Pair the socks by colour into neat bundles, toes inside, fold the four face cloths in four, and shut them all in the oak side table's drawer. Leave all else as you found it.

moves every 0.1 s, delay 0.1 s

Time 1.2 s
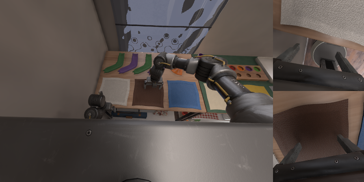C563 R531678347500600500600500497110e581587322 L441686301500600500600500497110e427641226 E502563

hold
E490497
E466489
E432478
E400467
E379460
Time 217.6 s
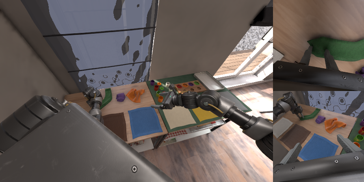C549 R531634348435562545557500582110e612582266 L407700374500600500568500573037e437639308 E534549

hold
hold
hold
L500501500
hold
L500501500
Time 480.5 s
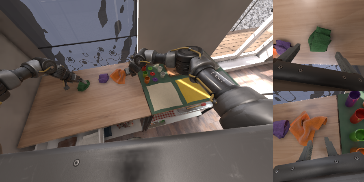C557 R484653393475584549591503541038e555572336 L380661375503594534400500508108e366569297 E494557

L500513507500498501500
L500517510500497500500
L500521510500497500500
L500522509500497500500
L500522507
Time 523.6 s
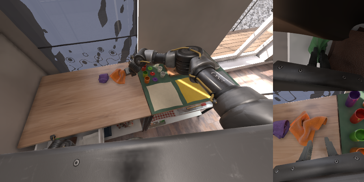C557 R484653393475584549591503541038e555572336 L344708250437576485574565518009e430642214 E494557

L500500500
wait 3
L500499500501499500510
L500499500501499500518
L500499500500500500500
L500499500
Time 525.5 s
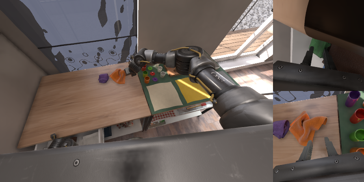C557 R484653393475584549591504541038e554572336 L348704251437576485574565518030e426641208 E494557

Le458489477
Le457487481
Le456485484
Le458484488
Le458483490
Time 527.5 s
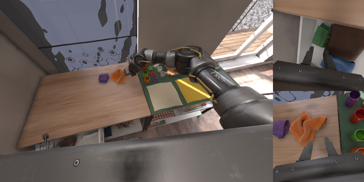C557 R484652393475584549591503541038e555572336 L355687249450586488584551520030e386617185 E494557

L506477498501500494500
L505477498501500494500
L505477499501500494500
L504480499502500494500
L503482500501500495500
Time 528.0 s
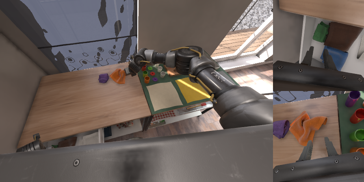C557 R484652393475584549591503541038e555572336 L358675249461591491589541521030e400623182 E494557

L502487499501500497500
L501491500
L501496500500500499500
hold
hold
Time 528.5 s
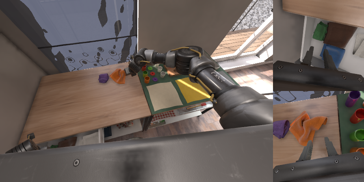C557 R484652393475584549591503541038e555572336 L359671248464593492590537522030e402624182 E494557

hold
L500499501500502500500
L501497503500504500500
L502495507500508500500
L503493509499511500500
L505492512499514500500
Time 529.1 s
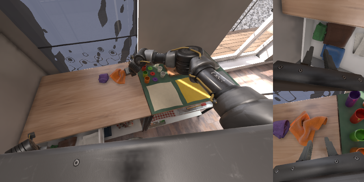C557 R484652393475584549591503541038e555572336 L359670250463593494592537514030e402624183 E494557

L506491514499516499500
L506490516499517499500
L506490517499517499500
L507491517499517500500
L507491518499517500500
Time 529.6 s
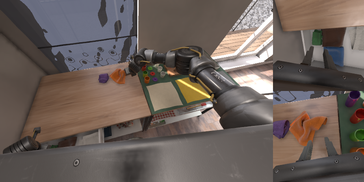C557 R484652393475584549591503541038e555572336 L362665258464593503592536487030e403627186 E494557

L507491519499518500500
L508491520499518499500
L509492520499518499500
L509493520499517499500
L509493521499517500500
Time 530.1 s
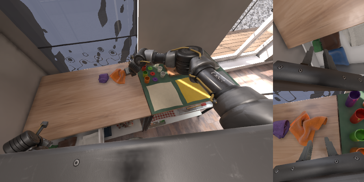C557 R484652393475584549591503541038e555572336 L366661268467594512584535458030e403630192 E494557

L509493521499517500500
L509494521499518499500
L510495522499518499500
L511495523499517499500
L510496523499517500500
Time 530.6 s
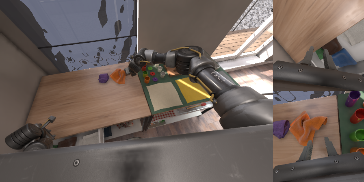C557 R484652393475584549591503541038e555572336 L371658278473594519567533434030e402634202 E494557

L510497523499517500500
L511498523499517499500
L511498524499517499500
L511499524499518500500
L511499525499518502500
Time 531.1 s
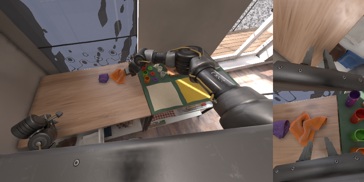C557 R484652393475584549591503541038e555572336 L377656291480595525544531416030e403637213 E494557

L511499525499517504500
L511500526499516505500
L511500527500516505500e497501518
L512500528500517504500
L512499528499517505500
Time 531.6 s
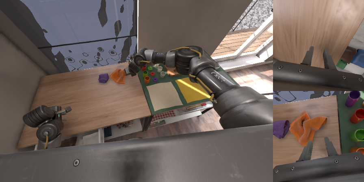C557 R484653393475584549591503541038e555572336 L382656304482594529515532406030e402639223 E494557

L513500529499517505500
L513500530500517505500
L513500531500517504500
L514500532500517504500
L514500532499516505500
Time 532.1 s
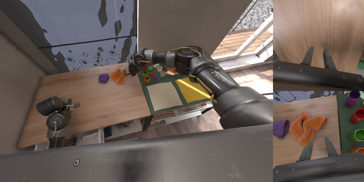C557 R484653393475584549591503541038e555572336 L389656319483593533484530406030e405640236 E494557

L515500532499516505500
L514500533500517505500
L515501534500517504500
L515501535499516504500
L516500536499517505500
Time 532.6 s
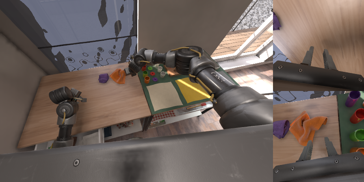C557 R484653393475584549591503541038e555572336 L396657336486592536455526415030e411640250 E494557

L516501536500517505500
L516502536500517505500
L516502537500517505500
L517501538500517505500
L518502539500516504500
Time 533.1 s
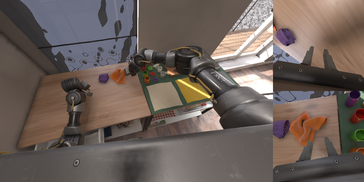C557 R484653393475584549591503541038e555572336 L405658355489591539429520432030e419637265 E494557

L518502540499516504500
L517503539499516505500
L517503540500517505500e506486529
L518504539500517504500e501484529
L518504540500517504500
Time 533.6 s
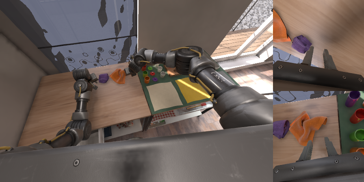C557 R484653393475584549591503541038e554572336 L414659375492591540411512455030e423630281 E494557

L517503537500515504500
L514503531500512503500e495480526
L510502522500509502500e495483520
L505501514500506501500
L502501507500503501500
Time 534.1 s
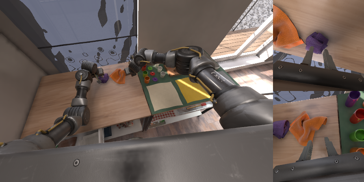C557 R484653393475584549591503541038e554572336 L421661391496591540403506476030e422621293 E494557

hold
hold
hold
L501501502
L501503506499499501500
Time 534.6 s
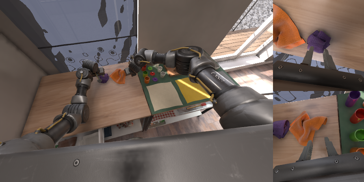C557 R484653393475584549591503541038e555572336 L422662393496591541403506478030e422620294 E494557

L502506510498498502500
L503508512498497502496
L503511511498497502500
L502512509498498502500
L501513506498499502500
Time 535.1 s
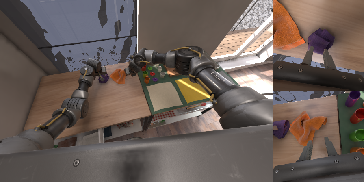C557 R484653393475584549591503541038e555572336 L423666398491592537403501474026e422614300 E494557

L501514504
L500512503
L500509501
hold
L500501500
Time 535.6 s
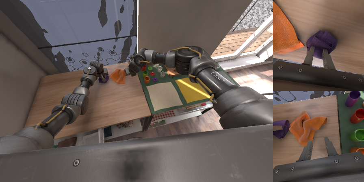C557 R484653393475584549591503541038e555572336 L423672399490593536404500474026e422611303 E494557

hold
hold
hold
L500501500
L500502500
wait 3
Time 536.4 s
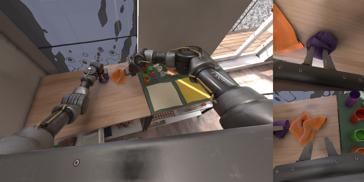C557 R484653393475584549591503541038e555572336 L423672399490593536404500474026e422611303 E494557

L500501500
L500503500
hold
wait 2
L500501500
L500502500
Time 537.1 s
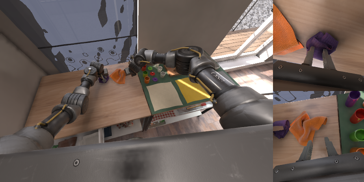C557 R484653393475584549591503541038e555572336 L423673400490593536404500474026e422611303 E494557

L500502500
hold
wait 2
L500502499
L500503499
hold
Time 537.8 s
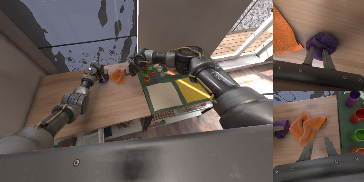C557 R484653393475584549591503541038e555572336 L423674399490593536404500474026e423611303 E494557

hold
hold
L500502500
L500503500
hold
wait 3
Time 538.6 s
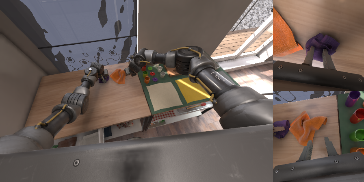C557 R484653393475584549591503541038e555572336 L423675400490593536404500474026e423611304 E494557

L500502497500499499500
L499501494500498499500
L498501488499496498500
L497501484498495498500
L496501479498493497500
L496501476498492497500
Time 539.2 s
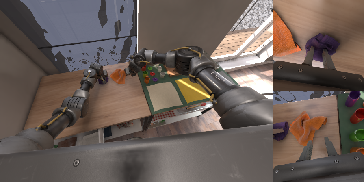C557 R484653393475584549591503541038e555572336 L422675395491593535405502468026e421616298 E494557

L496501475498492497500
L497501475497492496500
L497501475497491496500
L497501475497491496500
L497501475497492497500
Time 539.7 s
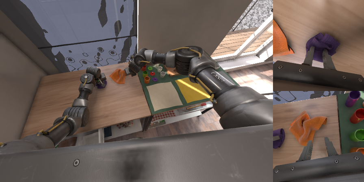C557 R484653393475584549591503541038e555572336 L420675382492595530411506454026e422625288 E494557

L497501474497492497500
L497501474498492497500
L496501475498491497500
L496501475497490497500
L496501475497489497500
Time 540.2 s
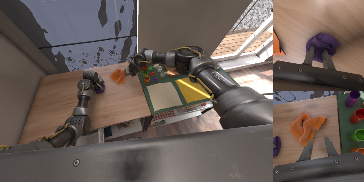C557 R484653393475584549591503541038e555572336 L418675370493596525419509442026e423631278 E494557

L497501474497488497500
L497501474497488497500
L497501475496488497500
L497502474496488497500
L497501475497488497500
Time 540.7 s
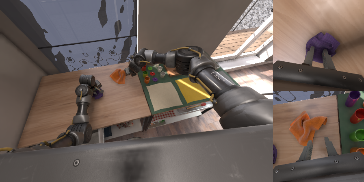C557 R484653393475584549591503541038e555572336 L416675357493598519433510426026e425636270 E494557

L497501474497489497500
L497501474497489497500e498507483
L497501474497488498500e497506483
L497501475497488498500e498506484
L497501475497488497500e500505484
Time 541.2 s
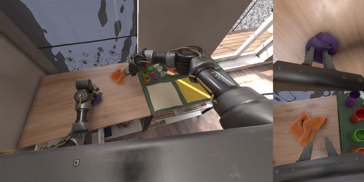C557 R484653393475584549591503541038e555572336 L415675345494599513450509414026e425639261 E494557

L497501475497489497500e500505484
L497501474497489497500
L498501474496488497500
L498501474496488497500
L498501475497489498500
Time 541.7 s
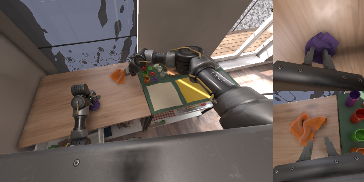C557 R484653393475584549591503541038e555572336 L414675332498600507469506405026e426641253 E494557

L498501475498489499500
L497501475498488499500
L497501475499488499500
L497501475499488500500
L498501475499488500500
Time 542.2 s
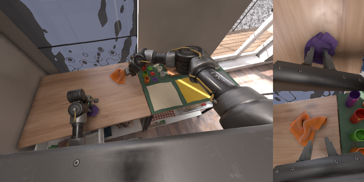C557 R484653393475584549591503541038e555572336 L412675320499600504488504401026e425643243 E494557

L498501475498489499500
L498501475498489499500
L498501475498488499500
L499501475499488499500
L500501475499488499500
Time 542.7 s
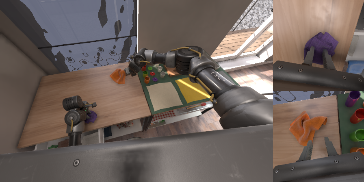C557 R484653393475584549591503541038e555572336 L411675307499600502509502400026e425644233 E494557

L500501475499489500500
L501501475499491500500
L501501476499494500500e498498477
L502500478
L502500481
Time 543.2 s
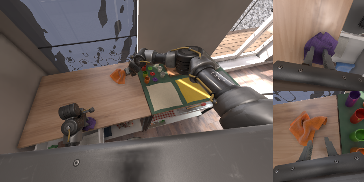C557 R484653393475584549591503541038e555572336 L411675295499600501523501403026e424643221 E494557

L502501486
L501501491
hold
L500500498
hold
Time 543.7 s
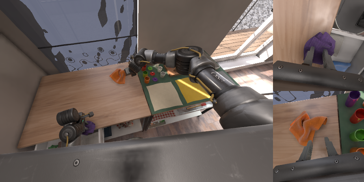C557 R484653393475584549591503541038e555572336 L412675290499600500523500403026e425642217 E494557

hold
L500501500
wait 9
L501501497
L501501495
L502500494
L502500494
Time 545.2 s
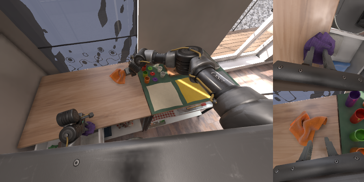C557 R484653393475584549591503541038e555572336 L412675289499600500523500403026e425642215 E494557

hold
hold
hold
L500498500501500500500
L500494500503500500503
L499489500507500501500
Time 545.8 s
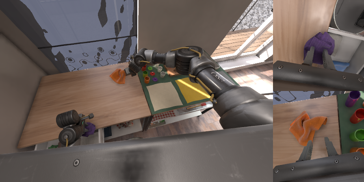C557 R484653393475584549591503541038e555572336 L413674288499600501523501403026e426642214 E494557

L499485500509500502506
L499483499511500503500
L500483498513500503504
L500488497514500503500
L501493495514500503506
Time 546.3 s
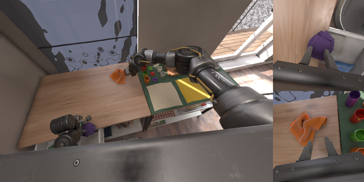C557 R484653393475584549591503541038e555572336 L412667287496598520523520405036e429640204 E494557

L502497493514500503500
L502498491513499503505e523486467
L502498491512500503500e515488473
L501497494510500503500e499491480
L501497496509500502500e468494487
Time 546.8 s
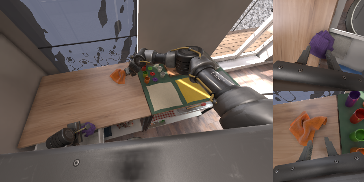C557 R484653393475584549591503541038e554572336 L413665284491591541521542412047e437634190 E494557

L501498495507500502505e432492491
L501500494506500502500e401483496
L499502490505499502500e394473501
L499502489505499501500e419472502
L501500490506500501505e450476498
